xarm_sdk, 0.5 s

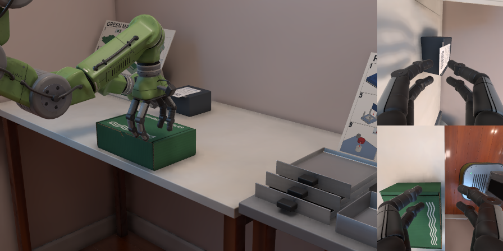R 452 -202 902, 5 0 -100, -100 0 -5, 66, tips 18 -41 147, 18 41 147, -18 41 147, -18 -41 147. L 777 119 873, 94 -2 -34, 34 -1 94, 26, tips 19 21 147, 18 -21 147, -18 -21 147, -18 21 147. Base. Camera -427 -1208 1373, 67 67 -33, 70 -71 -1
right.set_servo_cartesian([452.2, -201.7, 902.1, -177.0, 0.2, -90.1])
right.set_gripper_position(442)
right.move_thumb(18.4, -40.8, 146.6)
right.move_index(18.4, 40.8, 146.7)
right.move_middle(-18.4, 40.8, 146.6)
right.move_ring(-18.4, -40.6, 146.7)
left.set_servo_cartesian([777.2, 119.1, 872.8, 110.1, 0.2, 88.6])
left.set_gripper_position(173)
left.move_thumb(18.5, 20.7, 146.7)
left.move_index(18.4, -21.0, 146.6)
left.move_middle(-18.4, -20.6, 146.8)
left.move_ring(-18.4, 21.0, 146.6)
base.move(0.0, 0.0, 0.0)

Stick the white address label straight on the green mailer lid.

right.set_servo_cartesian([453.1, -201.3, 901.8, -177.1, 0.2, -90.1])
right.set_gripper_position(443)
right.move_thumb(18.3, -41.3, 146.8)
right.move_index(18.4, 40.5, 146.8)
right.move_middle(-18.4, 40.6, 146.7)
right.move_ring(-18.4, -40.8, 146.7)
left.set_servo_cartesian([821.3, 117.7, 857.2, 110.1, 0.3, 88.6])
left.set_gripper_position(96)
left.move_thumb(18.5, 14.1, 146.7)
left.move_index(18.4, -14.8, 146.6)
left.move_middle(-18.4, -13.9, 146.8)
left.move_ring(-18.4, 14.9, 146.6)
base.move(-0.1, -0.4, 0.0)
